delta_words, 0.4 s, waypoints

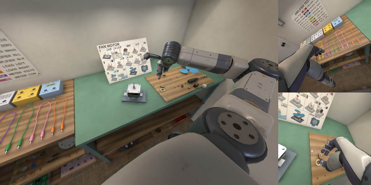R 131 370 499, -1 100 0, 12 0 99, 21, tips 15 30 124, 24 66 125, 6 65 125, -10 40 65, -22 39 59. L -518 226 -49, 0 100 0, 59 0 -81, 96, tips 15 12 123, 21 -106 124, 4 -106 125, -13 -107 122, -28 -104 102. Base. Camera 530, 0 73 69, 100 0 0

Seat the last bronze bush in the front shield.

R right 56 down 9 away 15 cw 31 tipright 1 open 3t500498501i500501500m500501500r500500500l500500500 L right 0 B500500500
